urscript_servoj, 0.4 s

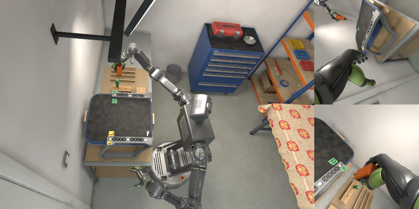R joints 96 50 -30 55 54 -105 -14, 539 -507 1272, 0 -2 -100, 100 6 0, 36, tips 16 22 124, 22 72 126, 4 72 125, -13 69 121, -27 68 109. L joints 66 69 -36 103 106 -77 -71, 489 303 1166, 58 0 -81, 2 100 1, 73, tips 15 -3 125, 21 -91 126, 4 -91 125, -13 -91 122, -27 -92 108. Torso joints 454. Base. Camera 567 560 2486, -19 -50 -84, -98 15 13
servoj([1.6720, 0.8749, -0.5228, 0.9655, 0.9435, -1.8359, -0.2421]) # right
rq_move(161) # right
set_thumb([0.016, 0.022, 0.124]) # right
set_index([0.022, 0.072, 0.126]) # right
set_middle([0.004, 0.072, 0.125]) # right
set_ring([-0.013, 0.069, 0.121]) # right
set_little([-0.027, 0.068, 0.109]) # right
servoj([1.1587, 1.1997, -0.6226, 1.7906, 1.8540, -1.3486, -1.2374]) # left
rq_move(60) # left
set_thumb([0.015, -0.003, 0.125]) # left
set_index([0.021, -0.091, 0.126]) # left
set_middle([0.004, -0.091, 0.125]) # left
set_ring([-0.013, -0.091, 0.122]) # left
set_little([-0.027, -0.092, 0.108]) # left
set_torso([0.454])
set_base([0.000, 0.000, 0.0000])

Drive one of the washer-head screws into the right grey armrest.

servoj([1.6793, 0.7450, -0.5778, 0.9799, 0.9893, -1.8154, -0.1876]) # right
rq_move(199) # right
set_thumb([0.018, 0.065, 0.106]) # right
set_index([0.020, 0.045, 0.117]) # right
set_middle([0.005, 0.059, 0.120]) # right
set_ring([-0.012, 0.063, 0.120]) # right
servoj([1.1650, 1.1990, -0.6211, 1.7901, 1.8556, -1.3540, -1.2339]) # left
rq_move(61) # left
set_thumb([0.015, -0.002, 0.125]) # left
set_ring([-0.013, -0.091, 0.121]) # left
set_torso([0.452])
set_base([0.000, 0.000, 0.0002])
